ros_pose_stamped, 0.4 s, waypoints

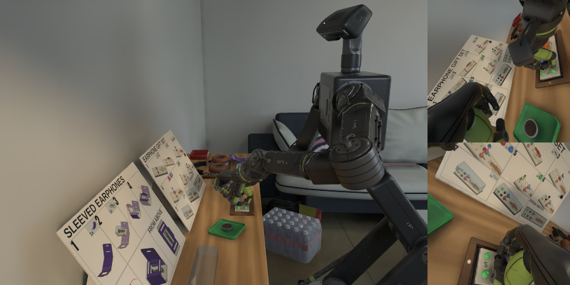R 411 51 10, 8 -1 -100, 97 -24 8, 1, tips 18 34 106, 19 57 108, 7 44 69, -10 41 61, -21 40 55. L 436 222 109, 34 0 -94, -62 75 -22, 7, tips 18 -31 107, 18 -63 108, 6 -43 74, -10 -40 66, -21 -40 59. Base. Camera 311 1217 567, 15 -96 -25, -99 -15 -3
right_pose: {position: {x: 0.4109, y: 0.0507, z: 0.0103}, orientation: {x: 0.788, y: 0.615, z: 0.026, w: 0.028}}
right_gripper: {position: 0.0010}
right_thumb: {thumb_x: 0.0178, thumb_y: 0.0343, thumb_z: 0.1057}
right_index: {index_x: 0.0193, index_y: 0.0570, index_z: 0.1079}
right_middle: {middle_x: 0.0067, middle_y: 0.0435, middle_z: 0.0685}
right_ring: {ring_x: -0.0103, ring_y: 0.0412, ring_z: 0.0609}
right_little: {little_x: -0.0214, little_y: 0.0403, little_z: 0.0553}
left_pose: {position: {x: 0.4360, y: 0.2215, z: 0.1095}, orientation: {x: -0.345, y: 0.923, z: -0.060, w: 0.161}}
left_gripper: {position: 0.0068}
left_thumb: {thumb_x: 0.0177, thumb_y: -0.0313, thumb_z: 0.1065}
left_index: {index_x: 0.0180, index_y: -0.0628, index_z: 0.1081}
left_middle: {middle_x: 0.0065, middle_y: -0.0434, middle_z: 0.0742}
left_ring: {ring_x: -0.0098, ring_y: -0.0401, ring_z: 0.0657}
left_little: {little_x: -0.0210, little_y: -0.0395, little_z: 0.0591}
base: {forward: 0.0000, left: 0.0000, turn_left: 0.000}

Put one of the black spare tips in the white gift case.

right_pose: {position: {x: 0.4111, y: 0.0499, z: 0.0108}, orientation: {x: 0.788, y: 0.615, z: 0.025, w: 0.029}}
right_gripper: {position: 0.0075}
right_thumb: {thumb_x: 0.0179, thumb_y: 0.0295, thumb_z: 0.1067}
right_index: {index_x: 0.0193, index_y: 0.0611, index_z: 0.1079}
right_middle: {middle_x: 0.0067, middle_y: 0.0435, middle_z: 0.0692}
right_ring: {ring_x: -0.0105, ring_y: 0.0413, ring_z: 0.0606}
right_little: {little_x: -0.0209, little_y: 0.0403, little_z: 0.0553}
left_pose: {position: {x: 0.4361, y: 0.2215, z: 0.1094}, orientation: {x: -0.345, y: 0.923, z: -0.060, w: 0.161}}
left_gripper: {position: 0.0065}
left_thumb: {thumb_x: 0.0178, thumb_y: -0.0314, thumb_z: 0.1068}
left_middle: {middle_x: 0.0065, middle_y: -0.0435, middle_z: 0.0743}
left_ring: {ring_x: -0.0099, ring_y: -0.0401, ring_z: 0.0653}
left_little: {little_x: -0.0208, little_y: -0.0395, little_z: 0.0592}
base: {forward: 0.0001, left: 0.0000, turn_left: 0.000}
